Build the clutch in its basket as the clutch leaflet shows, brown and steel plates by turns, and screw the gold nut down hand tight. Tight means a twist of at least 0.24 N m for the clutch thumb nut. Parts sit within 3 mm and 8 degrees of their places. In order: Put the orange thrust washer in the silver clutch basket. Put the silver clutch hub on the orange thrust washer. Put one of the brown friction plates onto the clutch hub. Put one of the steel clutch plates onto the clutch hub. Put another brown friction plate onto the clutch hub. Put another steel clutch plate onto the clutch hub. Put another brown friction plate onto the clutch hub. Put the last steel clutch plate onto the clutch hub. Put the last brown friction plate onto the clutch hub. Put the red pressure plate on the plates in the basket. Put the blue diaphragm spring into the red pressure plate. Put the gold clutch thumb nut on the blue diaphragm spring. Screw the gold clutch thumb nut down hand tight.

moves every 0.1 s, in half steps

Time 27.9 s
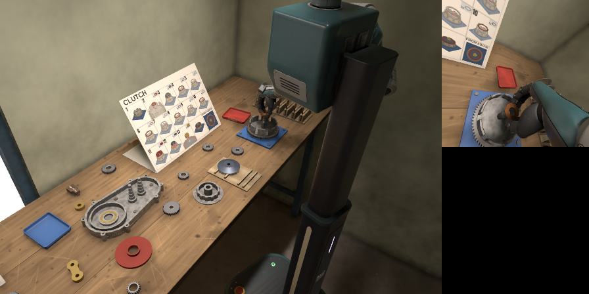C537 R551686561500600500457500590032t516524625i524571625m506569625r490542558l478541553e643628521

hold
R498508494 B500500499
R499518496
R502516496
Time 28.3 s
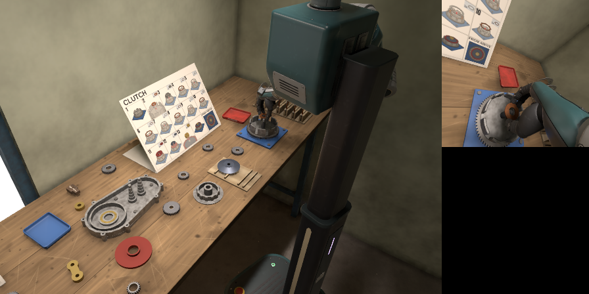C537 R550688560500600500458500591032t516524625i524571625m506569625r490542558l478541553e643628520

hold
hold
R498498497
Rt500506498m500499500
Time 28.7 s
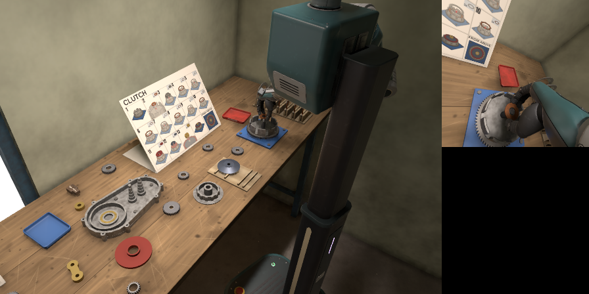C537 R550688560500600500458500591032t516524625i524571625m506569625r490542558l478541553e643629520

hold
R500500500
hold
R500498500
